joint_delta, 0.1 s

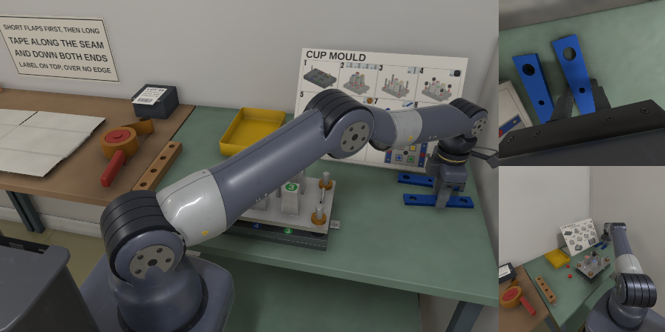R joints 49 80 20 0 80 -147, 505 -513 13, 0 0 -100, -99 -13 0, 31. Torso joints 526. Base. Camera -297 -297 681, 76 24 -61, 27 -96 -5

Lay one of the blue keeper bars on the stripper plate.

R499487507500506506469
